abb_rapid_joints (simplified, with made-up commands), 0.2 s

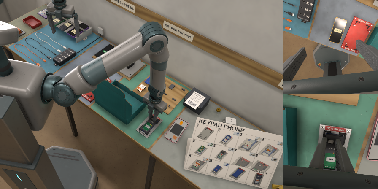R joints -30 133 -50 123 -27 4 -8, 263 -616 34, 0 0 -100, -48 -88 0, 21. L joints 111 8 -85 93 111 -96 87, 518 -67 348, 0 0 -100, 0 -100 0, 128. Torso joints 706. Base. Camera -593 -632 1279, 63 7 -77, 16 -99 5
T_ROB_R: MoveAbsJ [-29.7,133.0,-49.6,122.6,-27.4,4.0,-7.6], v10, fine, tool0;
T_ROB_R: g_MoveTo 21.2;
T_ROB_L: MoveAbsJ [111.2,8.1,-85.0,93.4,111.5,-96.4,87.5], v10, fine, tool0;
T_ROB_L: g_MoveTo 128.0;
Set_torso [706.1];
Set_base [0.0,0.0,0.0];

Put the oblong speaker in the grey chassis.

T_ROB_R: MoveAbsJ [-27.9,133.9,-50.5,123.0,-27.4,5.2,-7.7], v50, fine, tool0;
Set_base [0.1,0.0,0.0];
